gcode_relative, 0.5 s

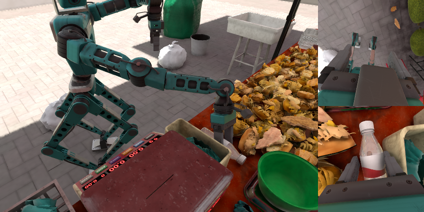R 574 -591 737, 0 -45 -90, -81 -53 26, 61. L 408 -40 911, 0 0 -100, 0 -100 0, 94. Camera 259 -1013 1289, 14 77 -62, 98 -17 0

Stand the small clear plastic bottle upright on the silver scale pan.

T1 G91 G1 X-0.7 Y-1.3 Z-3.5 A0.2 B-0.4 C0.0 S51.0
